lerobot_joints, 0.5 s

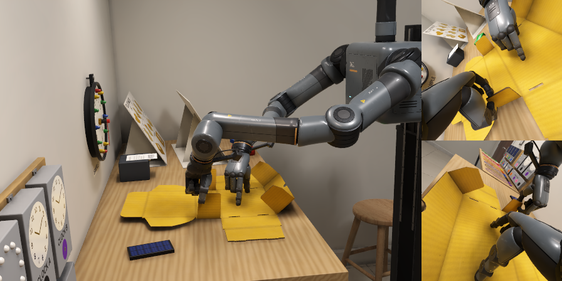R joints 48 30 -65 95 48 -51 13, 554 72 814, 0 1 -100, 53 85 1, 68, tips 16 -12 122, 29 103 125, 6 44 73, -13 40 66. L joints 54 32 -33 57 75 -75 -69, 699 203 850, 14 15 -98, -11 98 14, 0, tips 17 -39 107, 24 -53 109, 6 -44 65, -13 -41 58. Torso joints 644. Base. Camera 811 1452 1331, -12 -97 -23, -99 13 -5
{"right_j1.pos": 47.7, "right_j2.pos": 29.8, "right_j3.pos": -64.8, "right_j4.pos": 94.6, "right_j5.pos": 47.5, "right_j6.pos": -50.7, "right_j7.pos": 13.4, "right_grip.pos": 71, "right_thumb_x.pos": 16.3, "right_thumb_y.pos": -11.6, "right_thumb_z.pos": 121.9, "right_index_x.pos": 28.7, "right_index_y.pos": 102.7, "right_index_z.pos": 124.6, "right_middle_x.pos": 5.6, "right_middle_y.pos": 43.6, "right_middle_z.pos": 73.3, "right_ring_x.pos": -13.1, "right_ring_y.pos": 40.0, "right_ring_z.pos": 65.7, "left_j1.pos": 53.6, "left_j2.pos": 32.3, "left_j3.pos": -33.4, "left_j4.pos": 56.8, "left_j5.pos": 75.2, "left_j6.pos": -75.4, "left_j7.pos": -69.3, "left_grip.pos": 0, "left_thumb_x.pos": 17.4, "left_thumb_y.pos": -38.7, "left_thumb_z.pos": 106.7, "left_index_x.pos": 24.5, "left_index_y.pos": -53.0, "left_index_z.pos": 109.1, "left_middle_x.pos": 5.6, "left_middle_y.pos": -43.8, "left_middle_z.pos": 65.1, "left_ring_x.pos": -13.4, "left_ring_y.pos": -41.2, "left_ring_z.pos": 57.7, "t1.pos": 643.8, "forward.pos": 0.0, "left.pos": 0.0, "turn_left.pos": 0.0}

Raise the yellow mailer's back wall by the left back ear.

{"right_j1.pos": 47.2, "right_j2.pos": 29.1, "right_j3.pos": -65.8, "right_j4.pos": 92.2, "right_j5.pos": 47.8, "right_j6.pos": -49.6, "right_j7.pos": 12.2, "right_grip.pos": 68, "right_thumb_x.pos": 17.2, "right_thumb_y.pos": -8.9, "right_thumb_z.pos": 122.8, "right_index_x.pos": 28.5, "right_index_y.pos": 102.3, "right_index_z.pos": 124.4, "right_middle_x.pos": 5.6, "right_middle_y.pos": 43.6, "right_middle_z.pos": 72.6, "right_ring_x.pos": -13.1, "right_ring_y.pos": 40.0, "right_ring_z.pos": 65.8, "left_j1.pos": 38.1, "left_j2.pos": 43.3, "left_j3.pos": -30.9, "left_j4.pos": 86.8, "left_j5.pos": 73.0, "left_j6.pos": -73.2, "left_j7.pos": -58.9, "left_grip.pos": 0, "left_thumb_x.pos": 21.3, "left_thumb_y.pos": -59.0, "left_thumb_z.pos": 93.2, "left_index_x.pos": 22.5, "left_index_y.pos": -31.9, "left_index_z.pos": 91.8, "left_middle_x.pos": 5.6, "left_middle_y.pos": -44.8, "left_middle_z.pos": 63.1, "left_ring_x.pos": -13.3, "left_ring_y.pos": -41.4, "left_ring_z.pos": 57.4, "t1.pos": 644.0, "forward.pos": 0.1, "left.pos": 0.0, "turn_left.pos": 0.1}
